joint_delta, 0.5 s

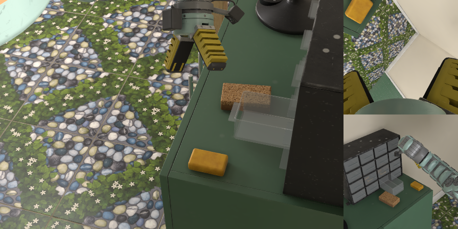R joints 52 14 34 19 6 -39 -59, 102 -443 1045, -67 -18 -72, -40 -73 55, 87. Torso joints 659. Camera -560 -654 1672, 64 25 -73, 31 -95 -6

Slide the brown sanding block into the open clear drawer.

R632472449556614506772500 T502
